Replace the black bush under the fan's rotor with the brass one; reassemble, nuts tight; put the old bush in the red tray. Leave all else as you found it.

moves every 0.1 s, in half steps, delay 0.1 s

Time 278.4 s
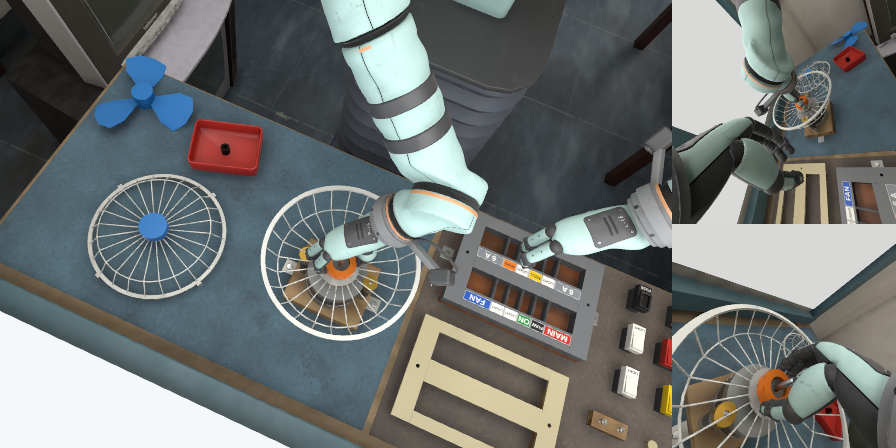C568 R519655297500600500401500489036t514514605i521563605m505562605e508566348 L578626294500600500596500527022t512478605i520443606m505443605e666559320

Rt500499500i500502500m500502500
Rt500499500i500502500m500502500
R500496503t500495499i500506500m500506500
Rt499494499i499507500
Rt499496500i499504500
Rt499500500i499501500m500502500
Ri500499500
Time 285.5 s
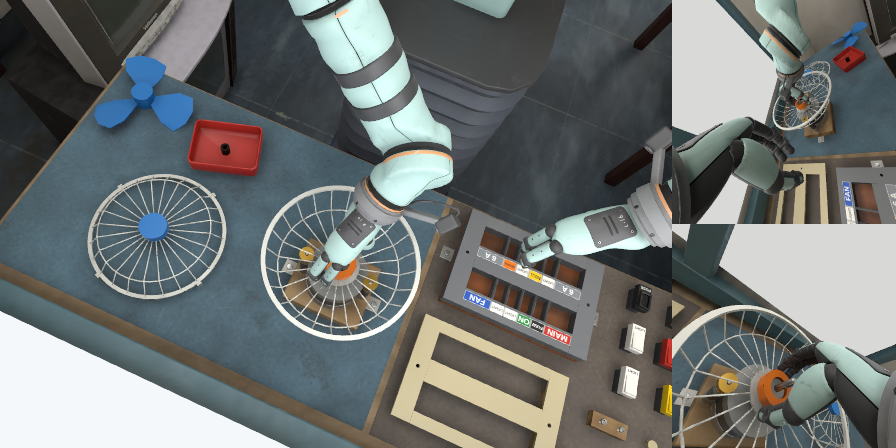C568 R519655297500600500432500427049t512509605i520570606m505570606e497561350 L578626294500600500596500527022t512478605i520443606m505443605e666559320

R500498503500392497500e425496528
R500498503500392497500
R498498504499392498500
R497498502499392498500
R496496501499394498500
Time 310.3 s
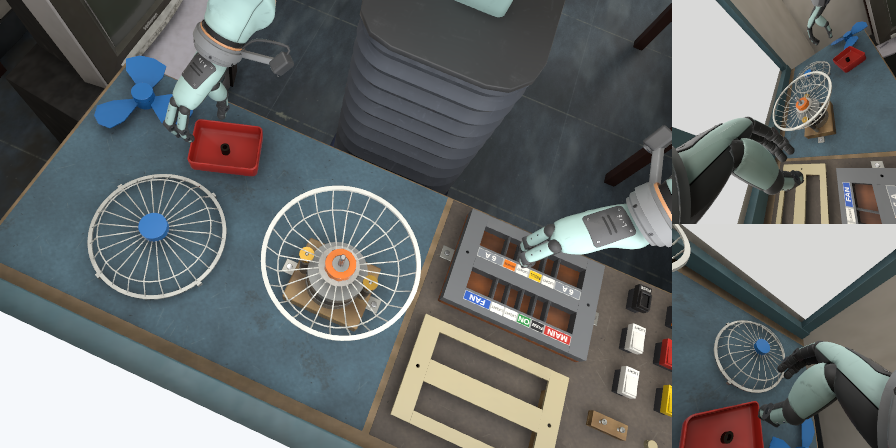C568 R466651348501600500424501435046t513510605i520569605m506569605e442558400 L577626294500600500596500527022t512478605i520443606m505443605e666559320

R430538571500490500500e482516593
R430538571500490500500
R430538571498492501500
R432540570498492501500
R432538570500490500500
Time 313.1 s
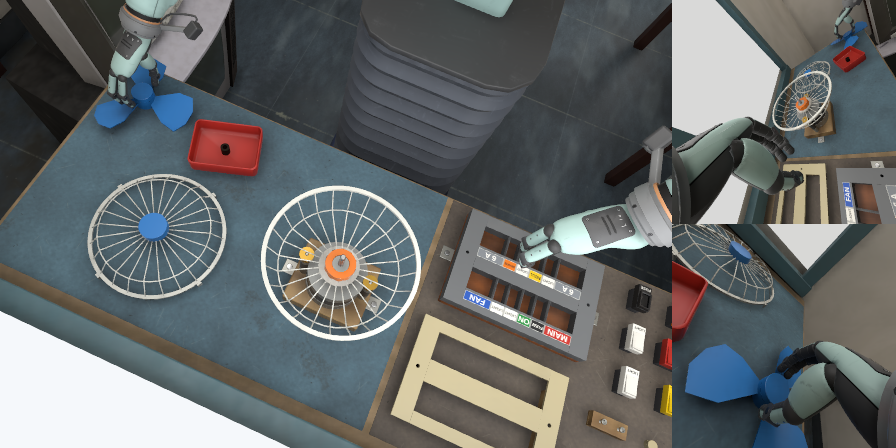C568 R431682382501600500435501424046t513510605i520569605m506569605e437572431 L577626294500600500596500527022t512478605i520443606m505443605e666559319

hold
Rt500506500i500495500m500495500
hold
Rm500495500
Rt500505500i500495500m500495500
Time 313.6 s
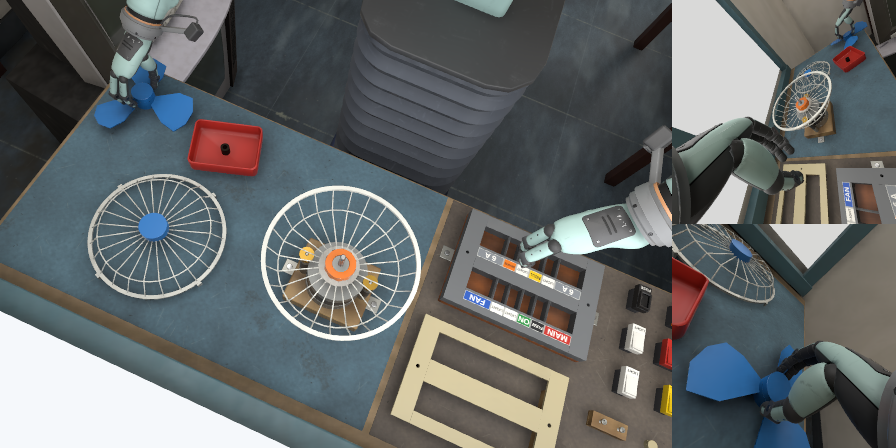C568 R431682382500600500435500424038t513515605i520565605m506565605e437572431 L577626294500600500596500527022t512478605i520443606m505443605e666559320

Rt500499500i500495500m500495500
Ri500495500m500499500
Rt500505499i500499499m500498499
Rt501517497i500496499m500495498
Rt502526493i499492498m499490497
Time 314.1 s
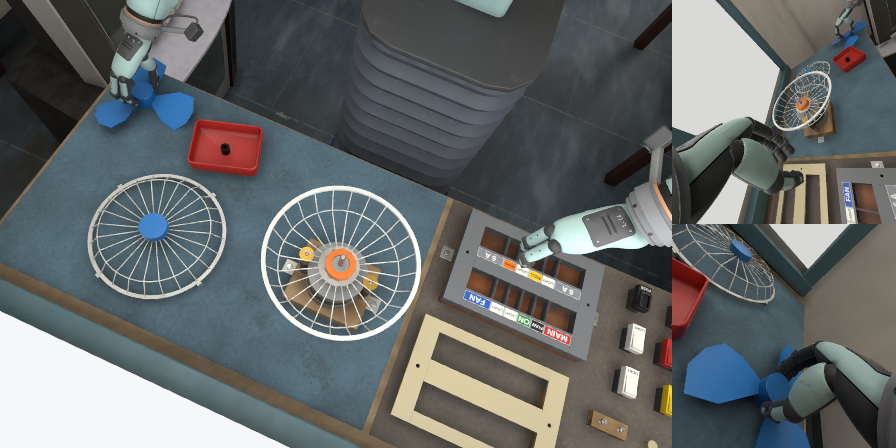C568 R431682382500600500435500424034t513515605i520561605m506562605e437572431 L577626294500600500596500527022t512478605i520443606m505443605e666559320

Rt502525493i499489498m499489497
Rt502524493i499488497m499487496
Ri499487497
hold
hold
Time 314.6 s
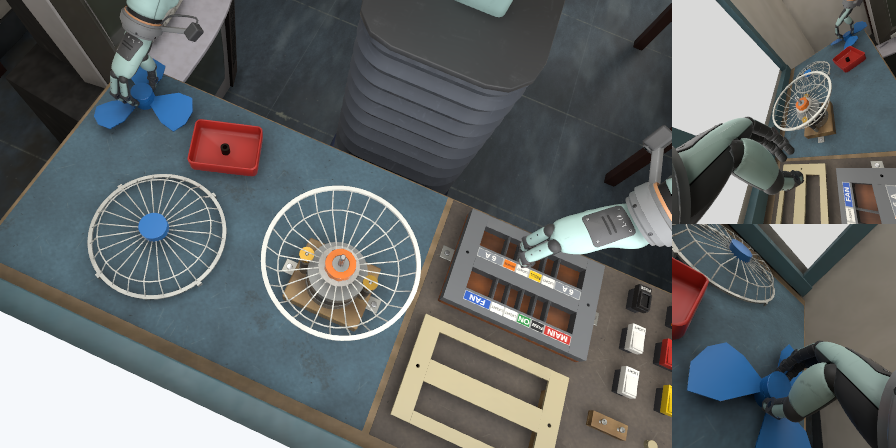C568 R431682382500600500435500424031t513518604i520561605m505561605e437572431 L577626294500600500596500527022t512478605i520443606m505443605e666559320

R501480502
R501462502
R503444500
R508430497500498500500
R525424480500494500500
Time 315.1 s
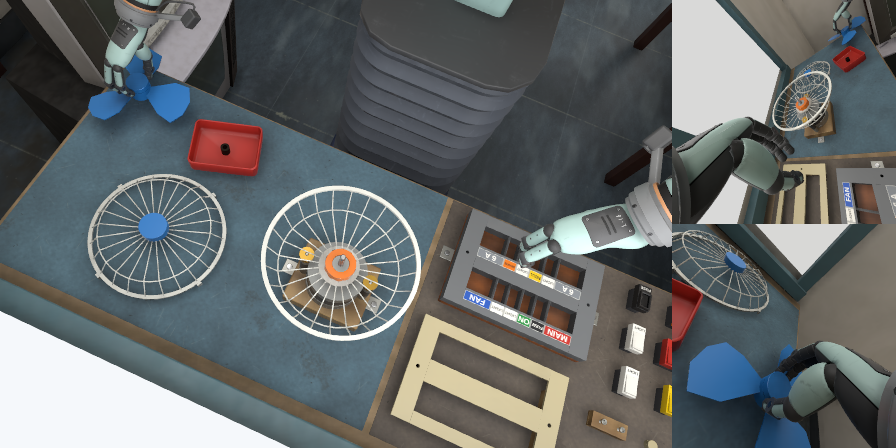C568 R431675382500600500435500424031t513518604i520561605m505561605e438567435 L577626294500600500596500527022t512478605i520443606m505443605e666559319

R546428458500490500500
R560438443500486500500
R567448436500484500500e498490472
R570452432499484498500e496490459
R570452432499484498500e497494451
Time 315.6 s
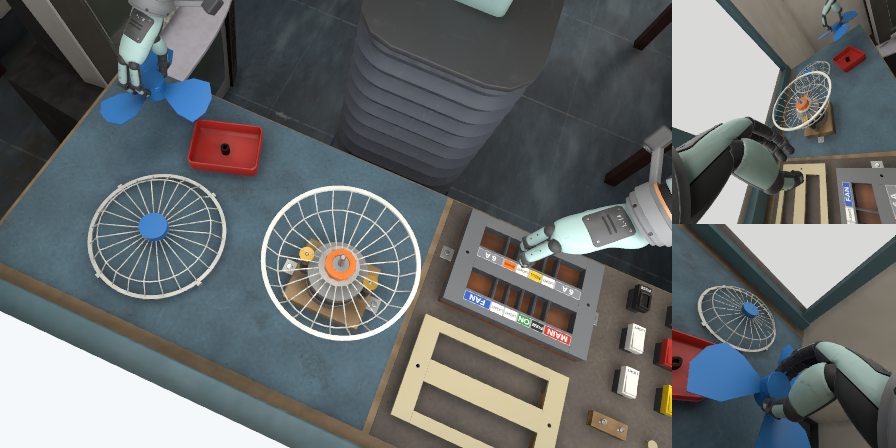C568 R444658370500600500443500418031t513518604i520561605m505561605e439559436 L577626294500600500596500527022t512478605i520443606m505443605e666559319

R571452434500484500500e497492446
R572452435500484500500e499492440
R571452434498486501500e502488430
R571454434498486501500
R571452434499484498500
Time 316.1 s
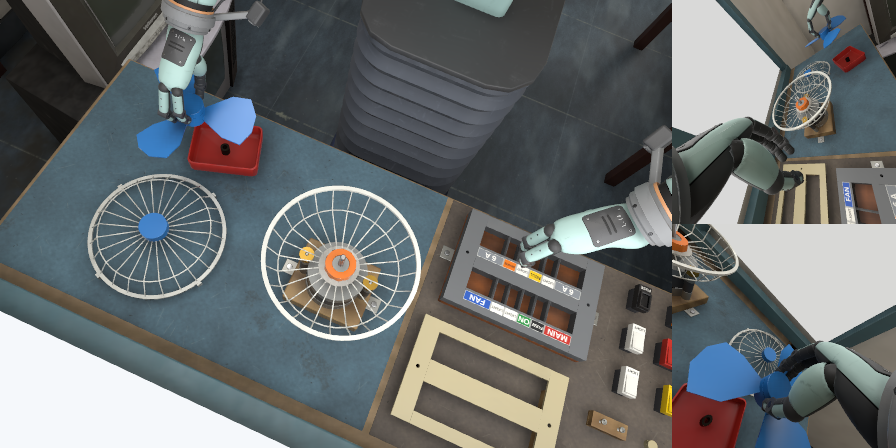C568 R465644350499600500457500410031t513518604i520561605m505561605e439556421 L577626294500600500596500527022t512478605i520443606m505443605e666559320

R572456432499484498500
R573466430499484498500e526484411
R574478429500484500500
R576490427498484501500
R577496429497484500500
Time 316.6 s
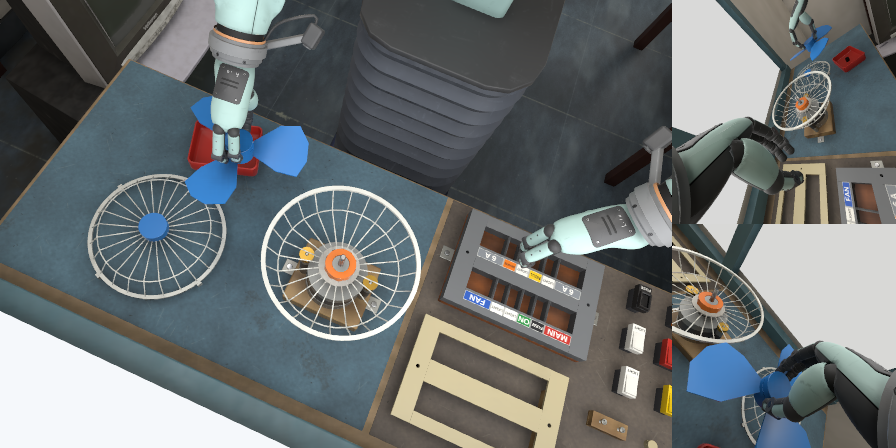C568 R485636330500600501471500404031t513518604i520561605m505561605e444552398 L577626294500600500596500527022t512478605i520443606m505443605e666559320

R577498429499484498500
R576498427499484498500e555508415
R576500427497484500500e558508423
R574500429497484500500e560514429
R571500431499484498500e560512439
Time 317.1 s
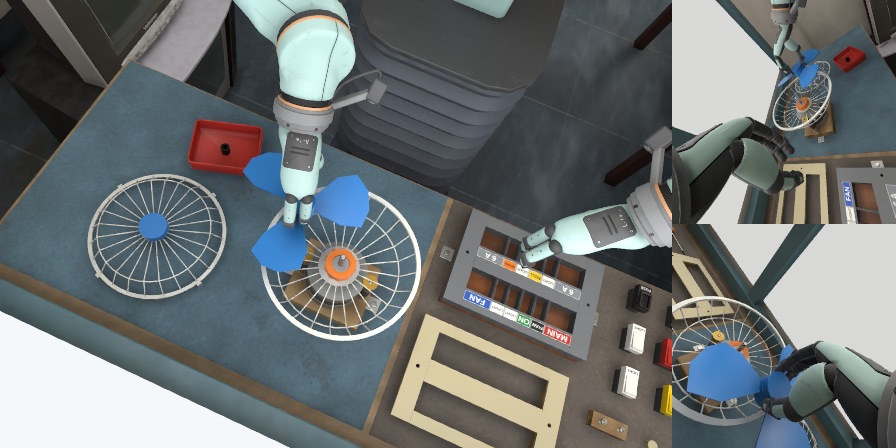C568 R506637309500600500486500401031t513518604i520561605m505561605e458554375 L577626294500600500596500527022t512478605i520443606m505443605e666559320

R565500435499486498500e554518448
R545506456497490500500e541522461
R524518478497494500500e523526477
R508506490
hold
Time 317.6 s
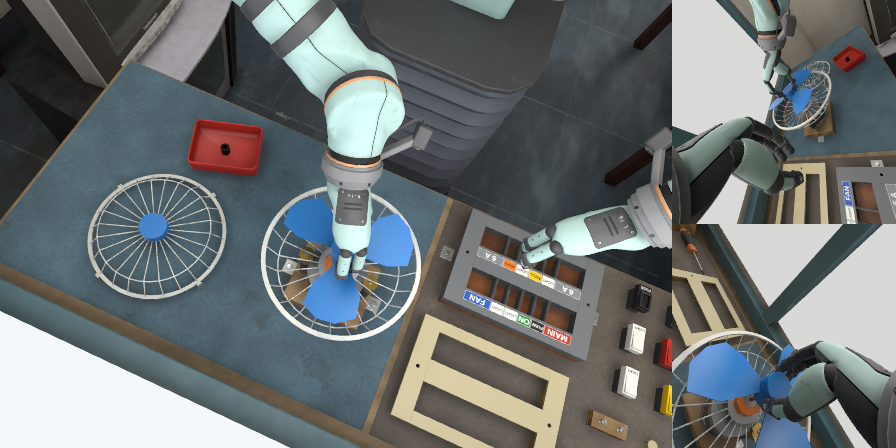C568 R519639296500600500495500400031t513518604i520561605m505561605e470558363 L578626293500600500596500527022t512478605i520443606m505443605e666559320

hold
hold
R500498503
hold
R498498504
hold
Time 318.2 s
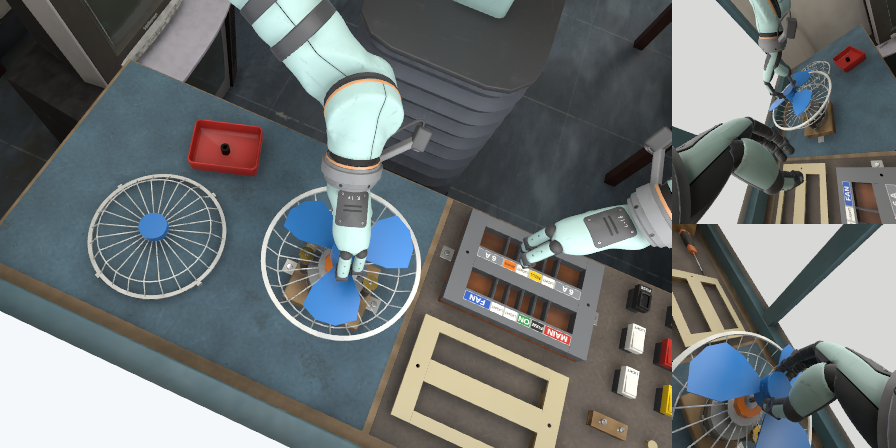C568 R519640296500600500495500400031t513518604i520561605m505561605e471558362 L578626294500600500596500527022t512478605i520443606m505443605e666559320

Rt501524493i498488497m501488496
hold
hold
R498504504
R499510506
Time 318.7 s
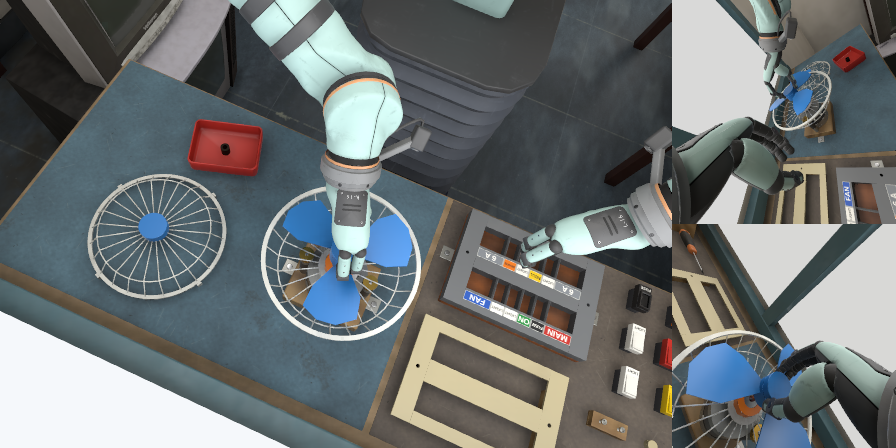C568 R519640297500600499495499400031t513518604i520561605m506561605e470559362 L578626294500600500596500527022t512478605i520443606m505443605e666559320

R499512506
R500508503
R500504503
hold
hold
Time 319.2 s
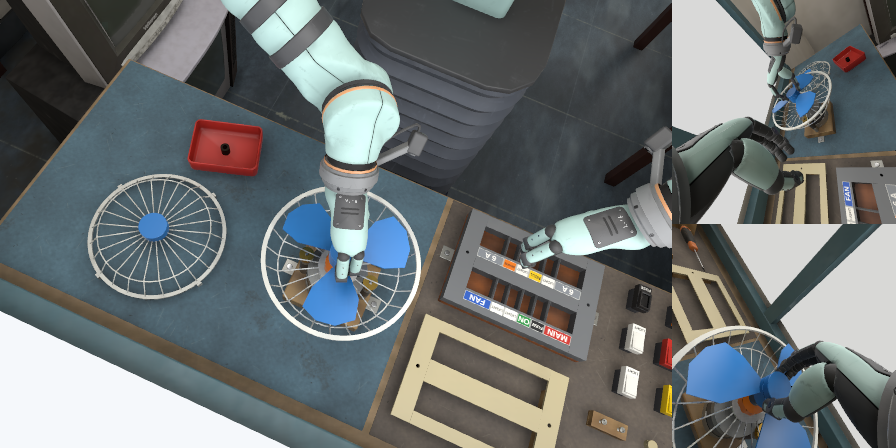C568 R519643297501600500495500400031t513518604i520561605m506561605e470561362 L578626294500600500596500527022t512478605i520443606m505443605e666559320

hold
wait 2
R500502503t503528490i498486496m499486495
R500510503t504534486i498483495m499483493
R500512503t504535486m498482493
R500512503i498482495
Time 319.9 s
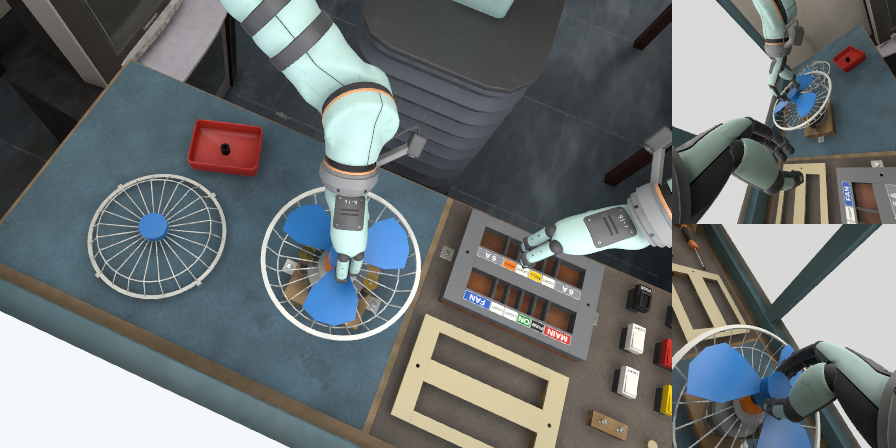C568 R519644297501600500495500400031t513518604i520561605m506561605e470562362 L578626294500600500596500527022t512478605i520443606m505443605e666559320

R498512504
R498512504
R498518504
R497522502
R497528502503500500500
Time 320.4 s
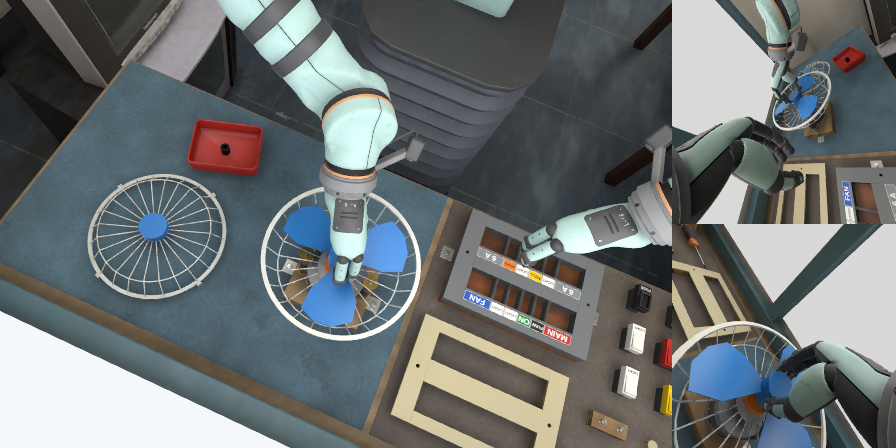C568 R519646297500600499495499400030t513518604i519561605m505561605e470564361 L578626294500600500596500527022t512478605i520443606m505443605e666559320

R497534502
hold
hold
hold
R495522506
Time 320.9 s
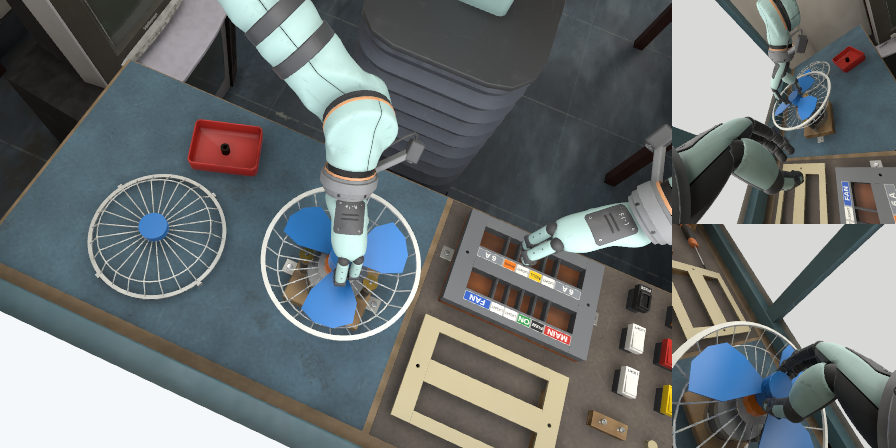C568 R519647296500600498495498400030t513518604i519560604m505561604e471565361 L578626294500600500596500527022t512478605i520443606m505443605e666559319

R495514506t504534486i499484496m500484495
R496506505
R496500505
R496492505
R498486504t502533487
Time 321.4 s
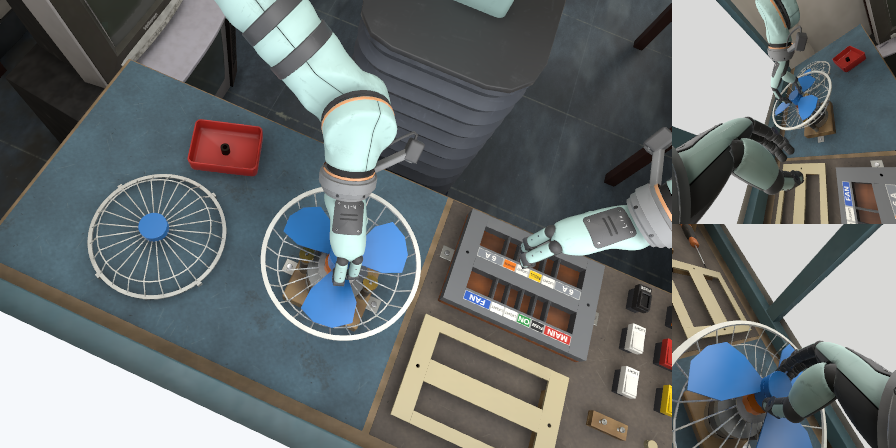C568 R519647297500600500495500400030t514518604i520561605m505561605e470565361 L578627294500600500596500527022t512478605i520443606m505443605e666559319

hold
hold
R499492506
hold
Rt501525492i499487497m500488496
Rt500509498i500496499m500496499
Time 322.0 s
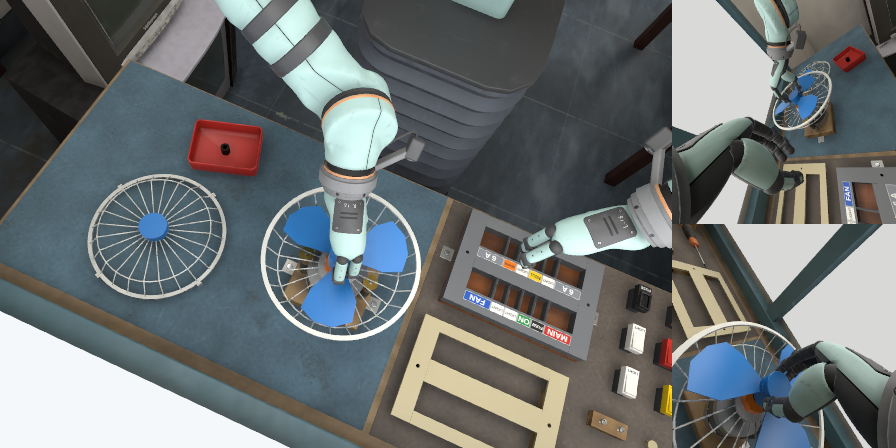C568 R519646297500600500495500400030t514518604i520561605m505561605e470564362 L578626293500600500596500527022t512478605i520443606m505443605e666559320

Rt500499500i500501500m500501500
Rt500499500m500501500
Rt500498500i499502500m500501500
Rt500498500i500502500m500502500
Rt500494500i500506500m500505500
Rt499493500i500508500m500508500
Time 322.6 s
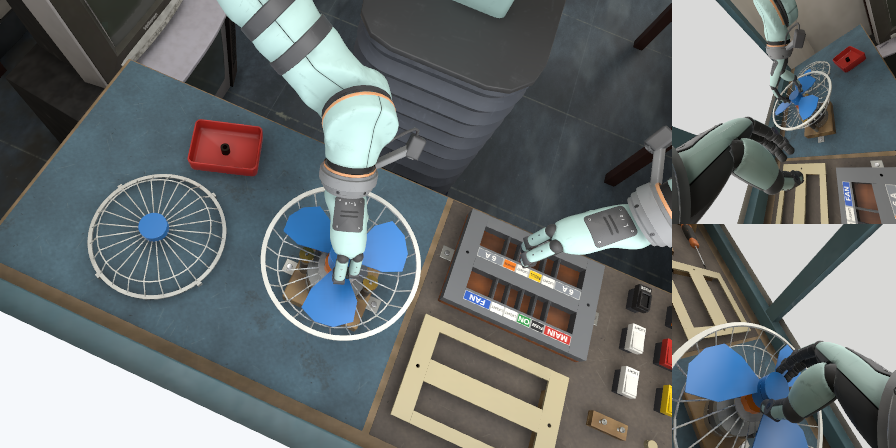C568 R519645297500600500495500400036t514515605i520564605m505564606e470563362 L578626294500600500596500527022t512478605i520443606m505443605e666559320

Rt499495500i500505500m501505500
Rt499498500i500501500m501501500
hold
hold
R500478503e503484500
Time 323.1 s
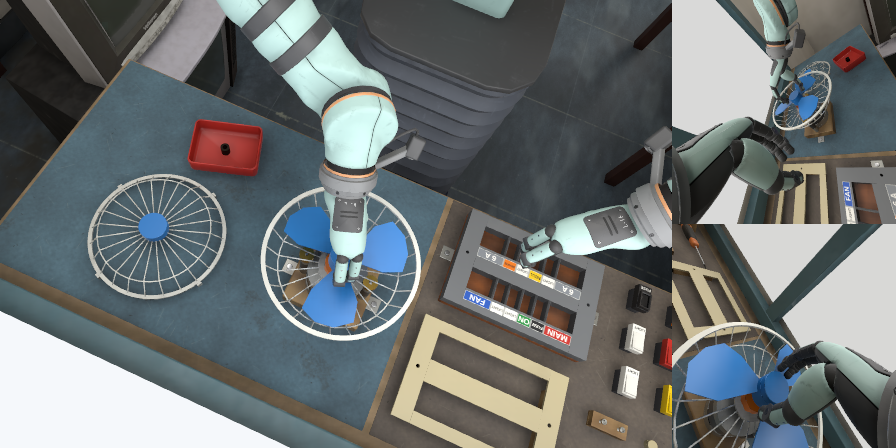C568 R519645297500600500495500400047t513509605i520569605m506569606e470563362 L578626294500600500596500527022t512478605i520443606m505443605e666559320

R495460503t500498500i500502500m500503500e499468506
R472454509500504500500t500497500i500503500e484464519
R448460517500508500500e467466533
R421474523500510500500
R405488528500512500500
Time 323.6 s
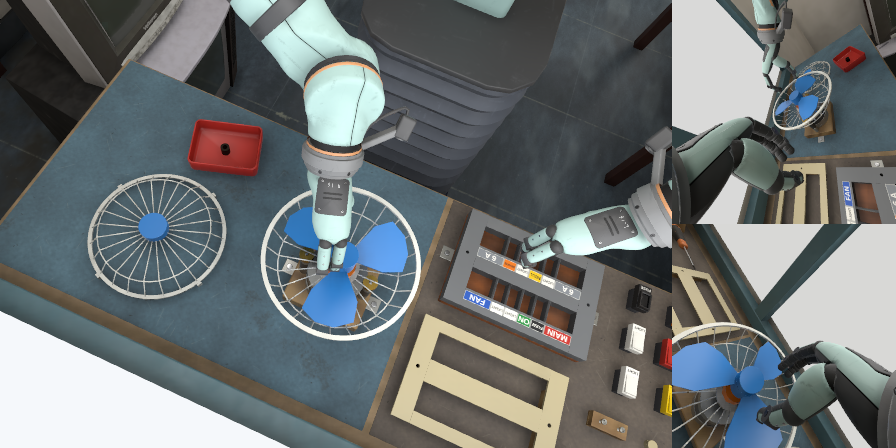C568 R511636299500600500491500400052t513507605i520572605m506571606e467556366 L578626294500600500596500527022t512478605i520443606m505443605e666559320

R400496528500514500500
R400498528500514500500
R400500528500514500500e461498552
R400506528501514502500e466500548
R406522526501516502500e470512541
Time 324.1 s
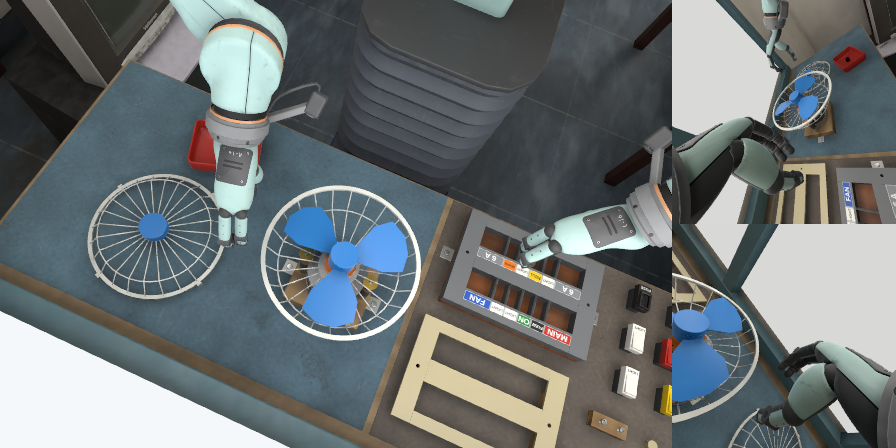C568 R484636306501600500479500402053t513507605i520572605m506572606e453554381 L577626294500600500596500527022t512478605i520443606m505443605e666559320

R415542525500516500500e478528528
R423560522498516501500e483538517
R429570520498516501500e487546509
R433574520500518500500e489552508
R436574520500518500500
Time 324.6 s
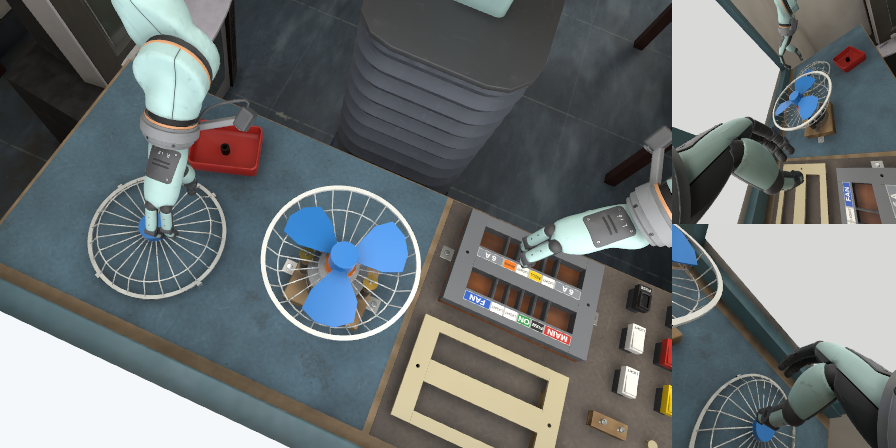C568 R461651312500600500464500407053t513507605i520572605m506572606e446562389 L577626294500600500596500527022t512478605i520443606m505443605e666559320

R438570519498516501500
R444564517498514501500
R460548513501510502500
R477532509501506502500
R491516504
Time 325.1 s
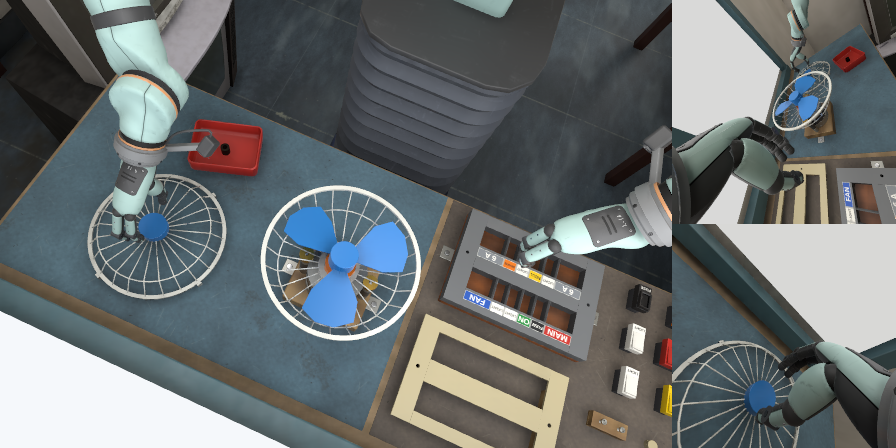C568 R447669316500600500453500412053t513507605i520572605m506572606e445575391 L577626294500600500596500527022t512478605i520443606m505443605e666559320

hold
hold
R502496503
R502500503
R501516502
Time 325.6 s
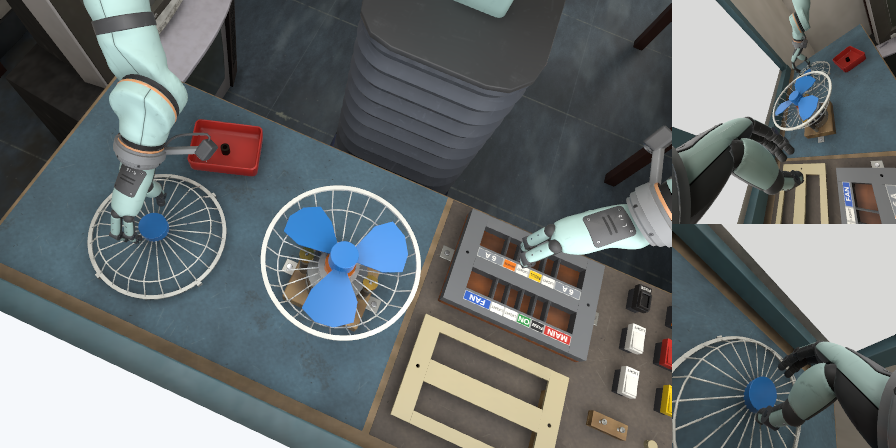C568 R446670316500600500452500412053t513507605i520572605m506572606e445577391 L577626294500600500596500527022t512478605i520443606m505443605e666559320

R503530500
R503532500
R501528502
R501514502e506512491
Re504502495
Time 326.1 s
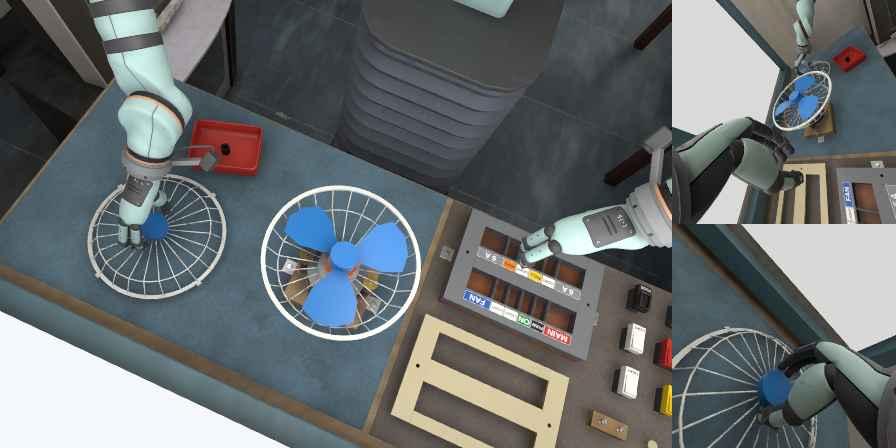C568 R447678316500600500452500412053t513507605i520572605m506572605e446583390 L577626294500600500596500527022t512478605i520443606m505443605e666559320

Rm500501500
Rt500503500i500497500m500497500
Rt500505500i500495500m500495500
Ri500495500
Rt500504500i500495500m500495500
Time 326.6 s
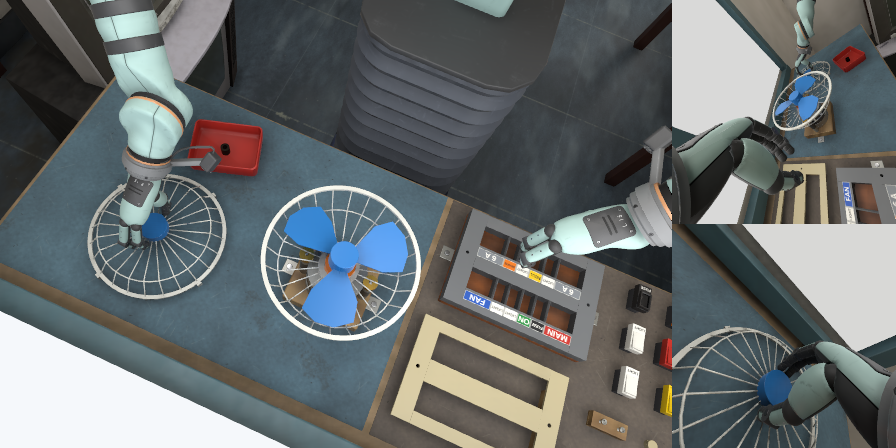C568 R447678316500600500452500412048t513509605i520569605m506570606e446583389 L577626294500600500596500527022t512478605i520443606m505443605e666559320

Rt500499500i500495500m500494500
Ri500495500
Ri500495500m500494499
Ri500495500m500494499
Rt500501500i500495500m500494499
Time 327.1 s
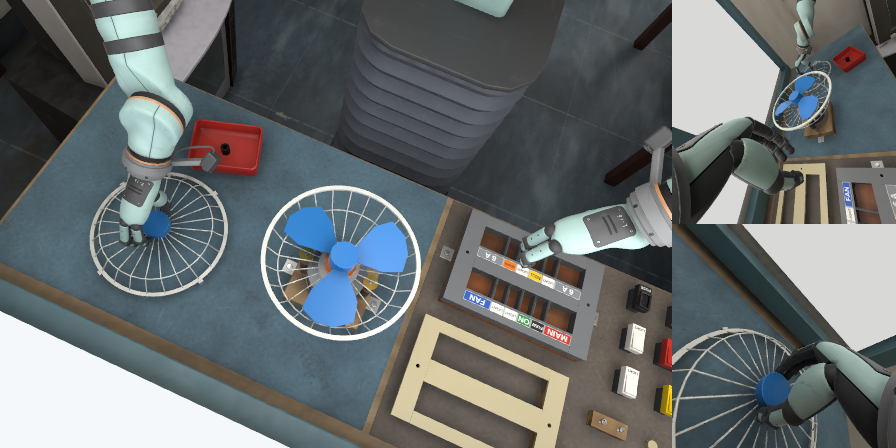C568 R447678316500600500452500412044t513507605i520561605m506566606e446583389 L577626294500600500596500527022t512478605i520443606m505443605e666559320

Ri500495500m500495500
Rt500501500i500499500m500495500
Rt500501500m500495500
Rt500501500m500495500
Rt500507500i499496499m500498499
Rt501520498i499490498m499493497
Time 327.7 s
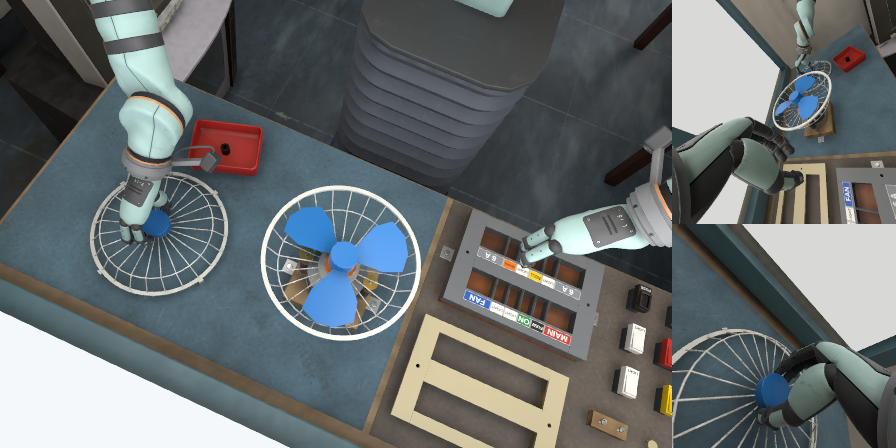C568 R447678316500600500452500412041t513506605i520559605m506559606e446583389 L577626294500600500596500527022t512478605i520443606m505443605e666559320

Rt502531494i498486496m499489495
Rt502532493i498485496m499487495
Rt502533492i498484495m500485495
Ri498483495
hold
Rt502532492m499485494
R500496503
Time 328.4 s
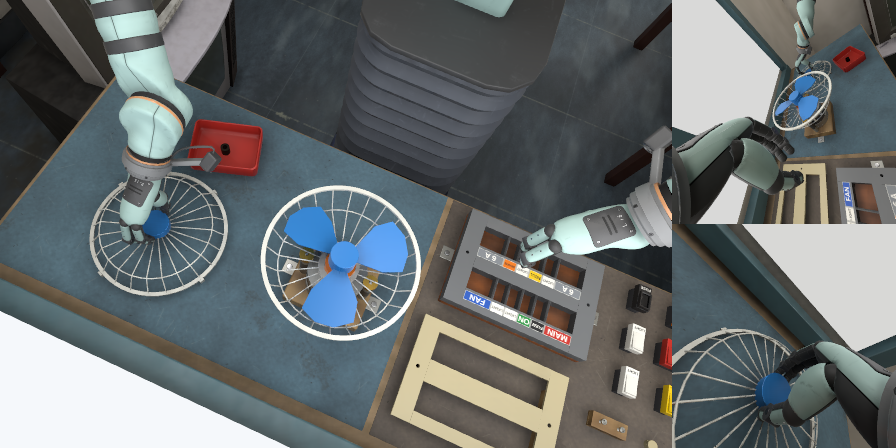C568 R447678316500600500452500412036t513509605i521557605m506558605e446583389 L577626294500600500596500527022t512478605i520443606m505443605e666559320

R500484503
R501468502
R502448503
R504432502e493450507
R510414500500496500500e495438506
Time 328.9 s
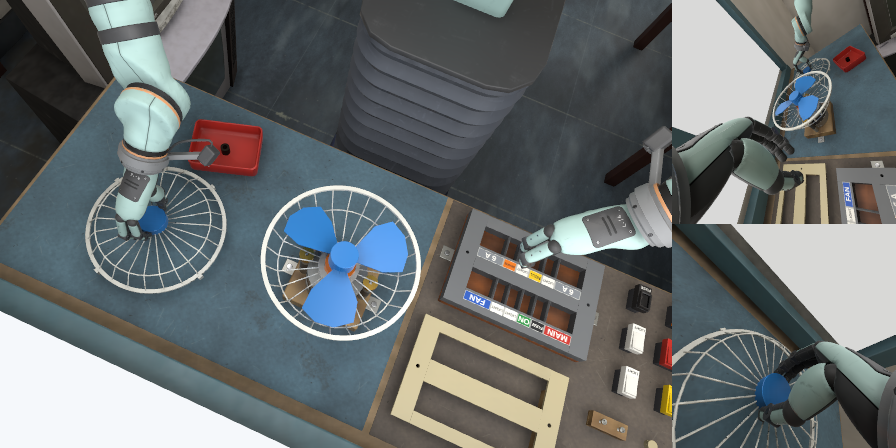C568 R447672316500600500452500412036t512509605i521557605m506558605e445578391 L577626294500600500596500527022t512478605i520443606m505443605e666559320

R518404497500490500500e497430509
R530400494500484500500e499432513
R536400492500482500500e502434510
R540402491499480498500e509436506
R544406489502478499500t504532492e511442505
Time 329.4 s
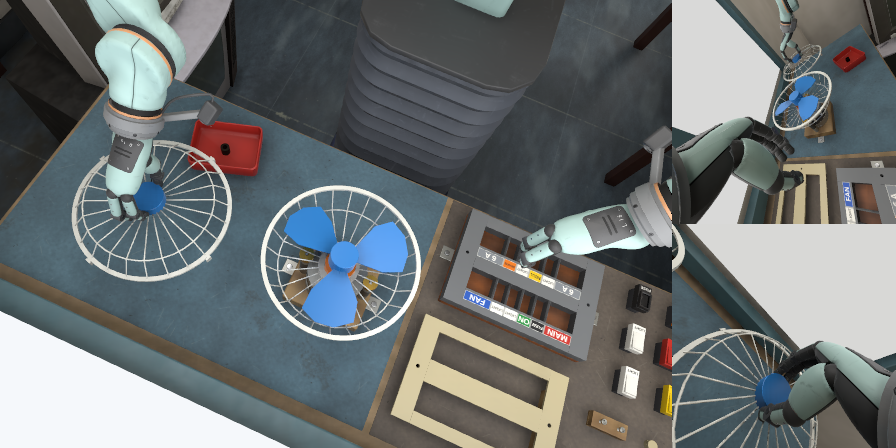C568 R452647315499600499461499408036t512509605i521557605m506558605e444560395 L577626294500600500596500527022t512478605i520443606m505443605e666559320

R557418484502480499500e515450494
R575438482500482500500e521462478
R588464480500484500500
R596486477500488500500
R599498475500490500500
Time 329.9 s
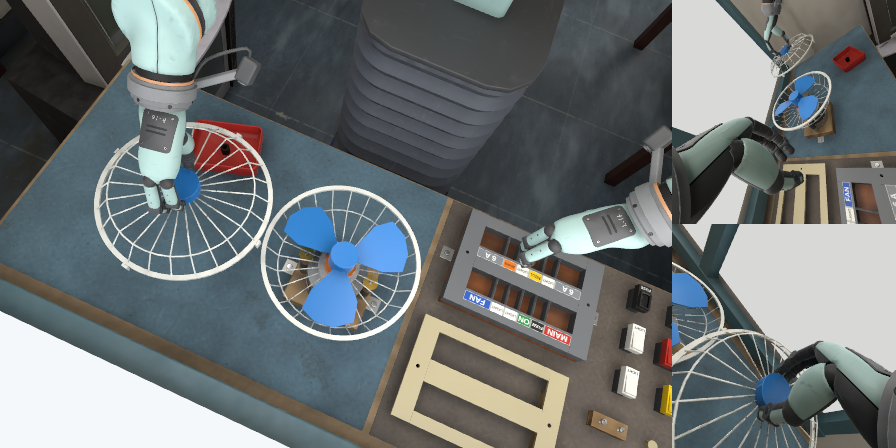C568 R470629310500600500478500402036t513509605i521557606m506558605e448548392 L577626294500600500596500527022t512478605i520443606m505443605e666559320

R599498475499490498500
R599498477499490498500
R599500477500490500500e546500441
R599500477500490500500e554502438
R598500476499492498500e555506442
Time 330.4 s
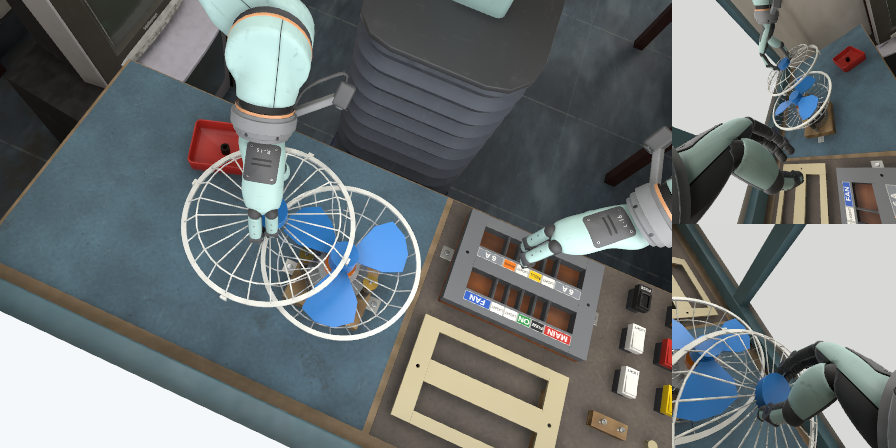C568 R497630303500600500487500401036t513509605i521557606m506558605e458549376 L577626294500600500596500527022t512478605i520443606m505443605e666559320

R592502478499492498500
R578512482500492500500
R546520490
R516526499499498498500
R501518504
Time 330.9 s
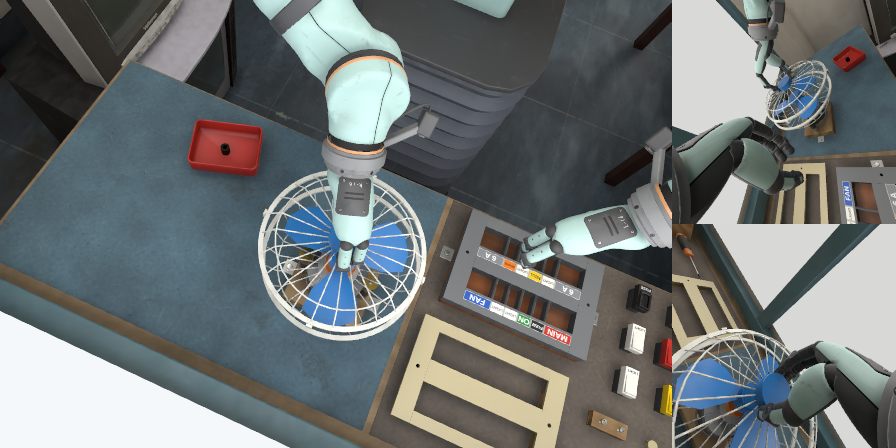C568 R519633297500600500494500400036t513509605i521557606m506558605e471552363 L578626294500600500596500527022t512478605i520443606m505443605e666559320

R496504505
hold
hold
hold
hold
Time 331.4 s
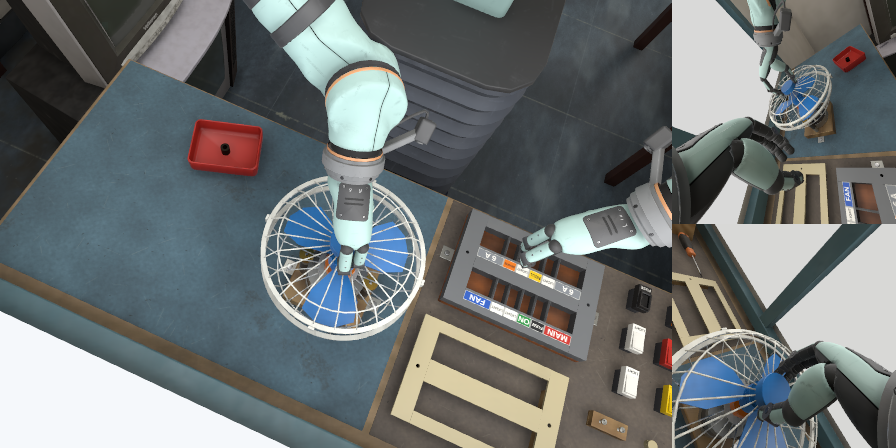C568 R519636297500600500495500400036t513509605i521557606m506558605e471554363 L578626294500600500596500527022t512478605i520443606m505443605e666559320

R498504497t504543485i496477491m498480491
R498512494t505546482i496476490m498478489
R499514496t505546482i497475490
R500514500m502479490
R500512503t501546482i502474490
